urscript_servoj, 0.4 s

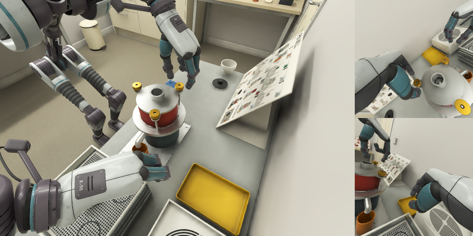R joints -39 115 70 83 153 -41 -51, 857 -357 180, 15 46 -88, 69 58 43, 15, tips 21 40 153, 30 76 154, 6 75 154. L joints 145 23 -96 99 73 -74 71, 786 -94 239, 0 0 -100, -98 17 -1, 30, tips 21 -23 153, 22 -93 155, 9 -54 93. Torso joints 285. Base. Camera 978 -442 540, -31 55 -77, 86 50 1
servoj([-0.6838, 2.0084, 1.2172, 1.4449, 2.6664, -0.7099, -0.8983]) # right
rq_move(223) # right
set_thumb([0.021, 0.040, 0.153]) # right
set_index([0.030, 0.076, 0.154]) # right
set_middle([0.006, 0.075, 0.154]) # right
servoj([2.5375, 0.3994, -1.6820, 1.7322, 1.2746, -1.2927, 1.2338]) # left
rq_move(190) # left
set_thumb([0.021, -0.023, 0.153]) # left
set_index([0.022, -0.093, 0.155]) # left
set_middle([0.009, -0.054, 0.093]) # left
set_torso([0.285])
set_base([0.000, 0.000, 0.0000])

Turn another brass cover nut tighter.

set_thumb([0.022, 0.040, 0.153]) # right
set_middle([0.006, 0.076, 0.154]) # right
servoj([2.5188, 0.4013, -1.6893, 1.7425, 1.2501, -1.2864, 1.2472]) # left
rq_move(191) # left
set_middle([0.009, -0.054, 0.092]) # left
set_base([0.000, 0.000, 0.0001])
